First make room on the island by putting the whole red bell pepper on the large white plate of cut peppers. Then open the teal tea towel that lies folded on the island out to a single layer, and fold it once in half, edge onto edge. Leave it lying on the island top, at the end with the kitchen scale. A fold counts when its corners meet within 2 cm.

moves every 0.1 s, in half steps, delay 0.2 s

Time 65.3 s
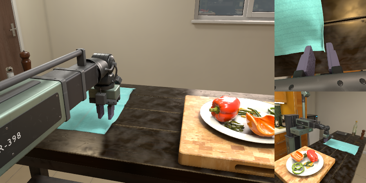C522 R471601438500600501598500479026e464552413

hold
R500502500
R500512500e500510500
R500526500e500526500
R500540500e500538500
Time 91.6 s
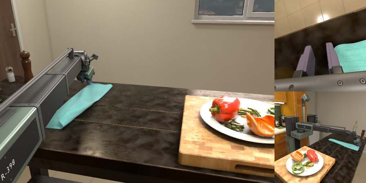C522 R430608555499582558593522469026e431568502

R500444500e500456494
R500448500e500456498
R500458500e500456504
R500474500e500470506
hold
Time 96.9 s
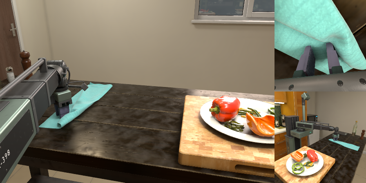C522 R424613464500600500565500424026e425564439

R500500500500500500495
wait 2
R500500500500500500495
hold
R500500500500500500495
hold
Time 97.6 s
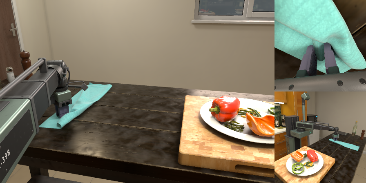C522 R424613464500600500565500424018e425564439

R500500500500500500496
hold
R500500500500500500497
hold
R500500502500500500497
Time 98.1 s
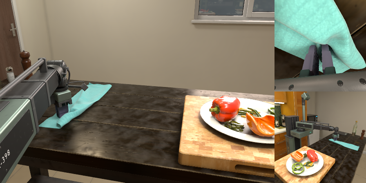C522 R424613464500600500565500424010e425564439

hold
hold
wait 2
R500498500502500500505
R500488500e498486498
R500476500e498476500
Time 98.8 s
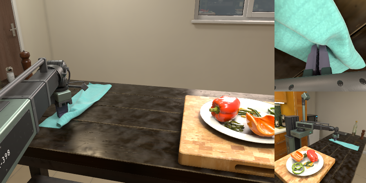C522 R424613464500600500565500424002e426564439

R500474500e498474502
R500486500e500486502
hold
hold
R500500500497496492500
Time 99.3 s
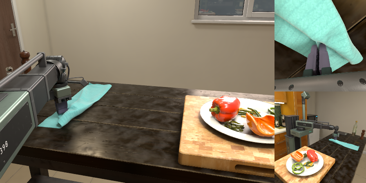C522 R424608464500600500565500424003e425559439

R498498498495490486500
R494496494493484478500
R491494489490482473500
R489492485490480469500
R487488481488480469500
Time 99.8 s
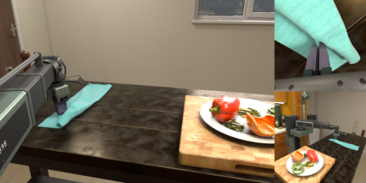C522 R423608463510599497569491429003e421559440

R484482475488482469500
R484478473486482469500
R482478471484482471500
R482476469482482473500
R482474465482480475500
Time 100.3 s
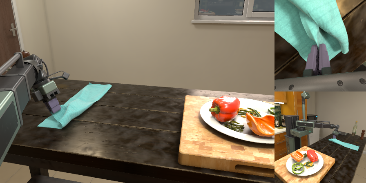C522 R420604457539591491574463445003e406559437

R482476463481478479500
R484488469479474491500
R487500479480474503500
R491514489487480517500
R492526497496486528500
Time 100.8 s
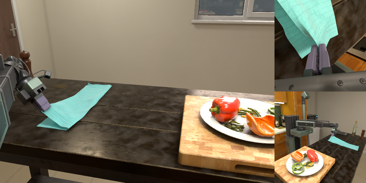C522 R415598448558580487575441469003e394559431

R494532500504492536500
R492530503508498538500
R492524503508500538500
R492520503508500538500
R492516501508500538500
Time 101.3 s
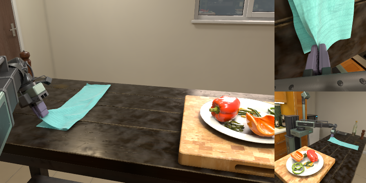C522 R412604447538592492590461480003e401560427

R492512501508500536500
R496506500506500530500
R496502500505500522500
hold
hold
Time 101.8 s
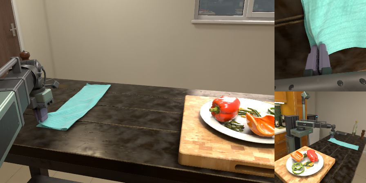C522 R410608447505600498598494479003e412559423

R500502500500500500500
hold
R500500500500500500523
hold
hold
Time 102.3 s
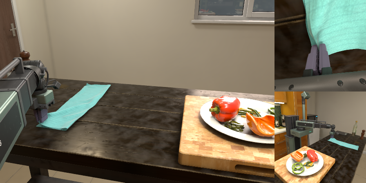C522 R410608447501600500598499479003e414560423

hold
hold
hold
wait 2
R500494500
R500482500e502482502
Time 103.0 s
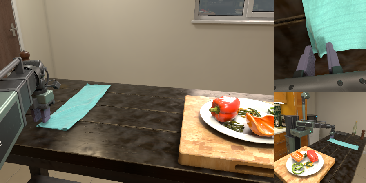C522 R410608447501600500598499479026e414560423

R500466500e502468502
R500452500e502458502
R500448500e500456502
R500450500e500456502
R500460500e502460502
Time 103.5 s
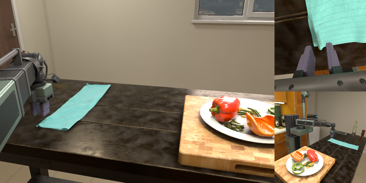C522 R410602447501600500598499479026e414553423

R500478500e502478502
hold
hold
R519502509502494502500
R539500520504486502500
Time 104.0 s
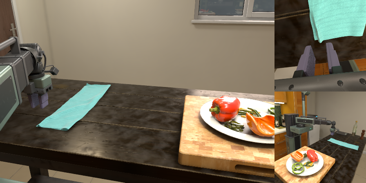C522 R410594447501600500598499479026e414545423

R560500532508478501500
R575500539510474503500
R583498541512470503500
R583498543512470503500
R581498543512470501500
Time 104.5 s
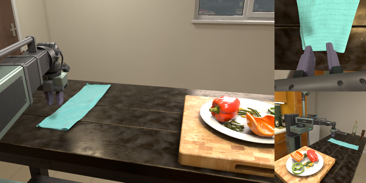C522 R422594454498600505600502494026e425545426

R583498543512470501500
R583498541510470503500
R581496543510470503500
R581496543512470501500
R583496541512470501500
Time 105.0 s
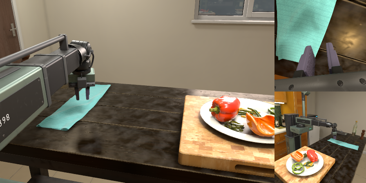C522 R448593467491598515596505526026e447545434

R583496541512472503500
R581496543512472503500
R581494541512470503500
R579494539512470501500
R564496532508478501500
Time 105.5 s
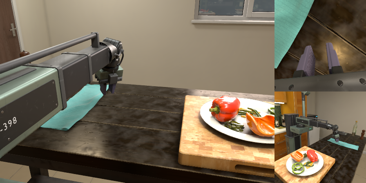C522 R468592477483596522586503550026e469545442

R546498523506484502500
R523498511
hold
hold
hold
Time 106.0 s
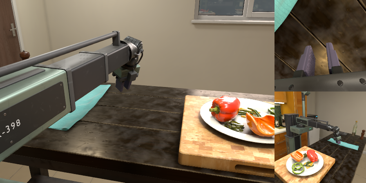C522 R483591485477594525575501566026e486545449

hold
hold
R485498519502506502500
R468498540504514502500
R452496561504524504500
R441494576506532506500
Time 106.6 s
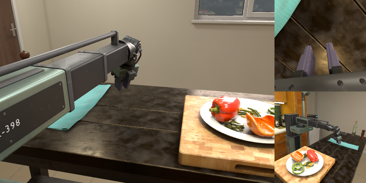C522 R482591486477594527577500564026e484545450

R435494582506534506500
R433494582506534506500
R433492582508534507500
R435492582508534507500
R435492582508534505500
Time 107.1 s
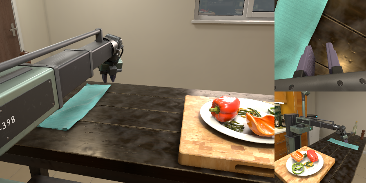C522 R464590508483591538593502537026e469545464

R433492584508534505500
R433492582508532507500
R435492582508532507500
R435494582506534506500
R437494578506534506500
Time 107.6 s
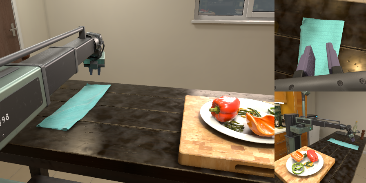C522 R446588531491587549600507507026e450545481

R448494563506526506500
R465494544506518504500
R481496523504510502500
hold
R500500500
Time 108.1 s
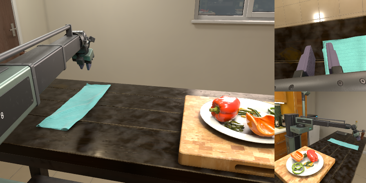C522 R433586548500584554598511483026e433545497

hold
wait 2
R500504500
R500516500e500516500
R500532500e500532500
R500546500e500540502
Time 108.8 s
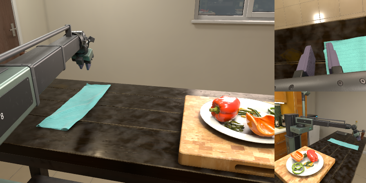C522 R432587549500584554598512482026e432546497

R500556500e500544506
R500556500e500544506
R500554500e500542504
R500554500e500542502
R500552500e500542502
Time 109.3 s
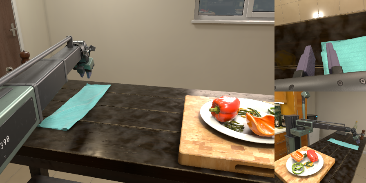C522 R432599549500585553598511482026e432556498

R500542500e500542496
R500526500e500530496
hold
hold
hold
